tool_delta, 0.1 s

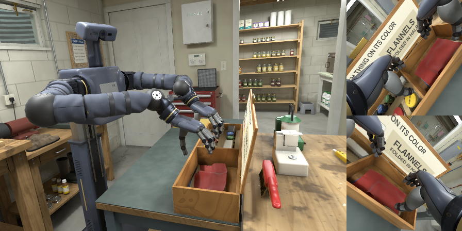R 62 296 677, 14 99 -6, 97 -15 -19, 68, tips 15 5 125, 21 88 126, 4 89 125, -12 89 122, -27 91 108. L 122 296 829, 15 99 -6, -73 15 66, 69, tips 15 -4 125, 21 -88 126, 4 -89 126, -13 -89 122, -27 -90 109. Base. Camera 432, -2 25 97, 100 7 0

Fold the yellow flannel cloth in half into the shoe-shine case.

R531492498502500504499t500500500i500500500m500500500r500499500l500500500 L474515500498501504499t500500500i500500500m500500500r500500500l499500500 B500500500
